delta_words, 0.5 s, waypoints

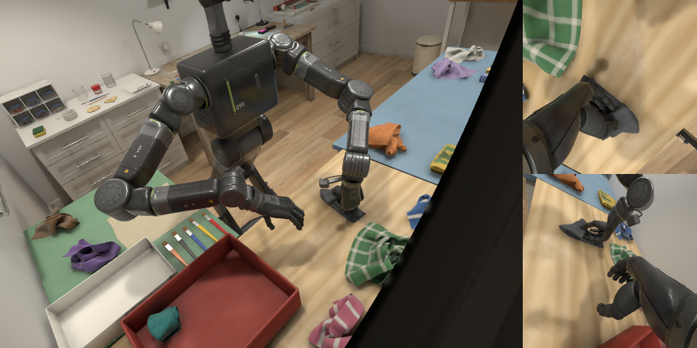R -52 701 594, 5 100 0, 99 -5 14, 59, tips 15 10 124, 21 84 125, 4 84 125, -13 85 122, -27 87 110. L 133 785 752, -27 63 72, -23 -77 59, 19, tips 15 -29 124, 21 -64 126, 4 -63 125, -12 -62 121, -28 -65 109. Base. Camera 1619, -11 64 76, 99 17 0

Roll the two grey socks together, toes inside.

R right 0 tipaway 0 close 1t500500500i500500500m500500500r500500500l500500500 L right 2 down 2 near 5 tipnear 20 tipright 8 open 3t500501500i500498500m500498500r500496500l501496500 B500500500
